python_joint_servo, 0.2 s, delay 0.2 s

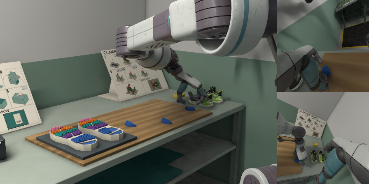R joints 72 48 -49 120 -130 96 -125, 651 -183 333, 0 0 -100, 100 0 0, 119, tips 21 -14 152, 30 130 154, 6 130 155. L joints 85 16 -96 61 120 -63 -80, 722 -70 39, 0 -1 -100, 37 93 -1, 28, tips 24 -25 134, 25 -91 135, 9 -54 93. Torso joints 556. Base. Camera -872 719 539, 92 -30 -24, -31 -95 0
right.servo_j([1.252, 0.836, -0.857, 2.097, -2.274, 1.675, -2.189])
right.gripper.move(0.119)
right.move_thumb(0.021, -0.014, 0.152)
right.move_index(0.030, 0.130, 0.154)
right.move_middle(0.006, 0.130, 0.155)
left.servo_j([1.478, 0.285, -1.669, 1.061, 2.098, -1.100, -1.397])
left.gripper.move(0.028)
left.move_thumb(0.024, -0.025, 0.134)
left.move_index(0.025, -0.091, 0.135)
left.move_middle(0.009, -0.054, 0.093)
torso.move(0.556)
base.move(0.000, 0.000, 0.000)

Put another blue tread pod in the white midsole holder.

left.servo_j([1.472, 0.283, -1.670, 1.057, 2.093, -1.097, -1.399])
